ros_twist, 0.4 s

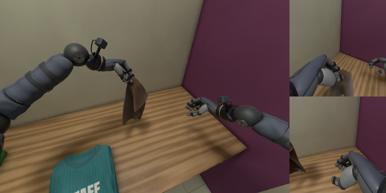R 519 -223 272, 16 67 -73, 99 -15 8, 30, tips 15 24 124, 21 70 125, 4 70 125, -12 70 121, -28 71 110. L 572 63 420, -15 -60 -79, -94 33 -7, 1, tips 20 -38 125, 20 -56 127, 4 -52 125, -13 -47 121, -28 -49 110. Base. Head 0 41. Camera 134 0 703, 75 0 -66, 0 -100 0

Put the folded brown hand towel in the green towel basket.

right_twist: {linear: {x: 0.064, y: 0.095, z: 0.052}, angular: {x: 0.51, y: 0.04, z: 0.14}}
right_gripper: {position: 0.030}
right_thumb: {thumb_x: 0.000, thumb_y: 0.000, thumb_z: 0.000}
right_index: {index_x: 0.000, index_y: 0.000, index_z: 0.000}
right_middle: {middle_x: 0.000, middle_y: 0.000, middle_z: 0.000}
right_ring: {ring_x: 0.000, ring_y: 0.000, ring_z: 0.000}
right_little: {little_x: 0.000, little_y: 0.000, little_z: 0.000}
left_twist: {linear: {x: 0.000, y: 0.000, z: 0.000}, angular: {x: 0.00, y: 0.02, z: -0.20}}
left_gripper: {position: 0.000}
left_thumb: {thumb_x: 0.000, thumb_y: 0.000, thumb_z: 0.000}
left_index: {index_x: 0.000, index_y: 0.000, index_z: 0.000}
left_middle: {middle_x: 0.000, middle_y: 0.000, middle_z: 0.000}
left_ring: {ring_x: 0.000, ring_y: 0.000, ring_z: 0.000}
left_little: {little_x: 0.000, little_y: 0.000, little_z: 0.000}
cmd_vel: {linear: {x: 0.000, y: 0.000}, angular: {z: 0.000}}
head: {pan: 0.00, tilt: 0.00}
